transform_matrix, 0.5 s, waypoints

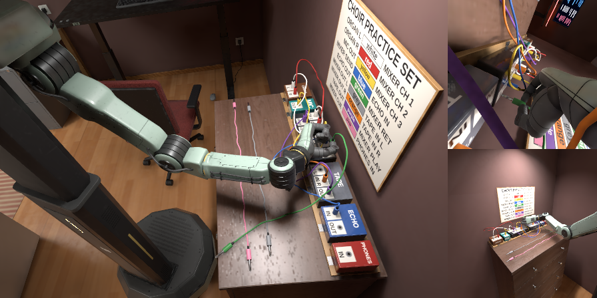R 324 -759 113, 51 -83 -24, 86 52 3, 0, tips 22 44 128, 24 68 131, 8 54 75, -13 52 68. Base. Camera -319 -712 797, 57 32 -76, 36 -92 -12
matrix: -0.100 0.856 0.507 0.324 0.220 0.516 -0.828 -0.759 -0.970 0.029 -0.240 0.113; gripper: 0.000; thumb: 0.022 0.044 0.128; index: 0.024 0.068 0.131; middle: 0.008 0.054 0.075; ring: -0.013 0.052 0.068
base: 0.000 0.000 0.000

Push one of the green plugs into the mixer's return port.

matrix: -0.103 0.857 0.505 0.325 0.219 0.514 -0.829 -0.760 -0.970 0.025 -0.240 0.104; thumb: 0.025 0.064 0.117; index: 0.029 0.049 0.118
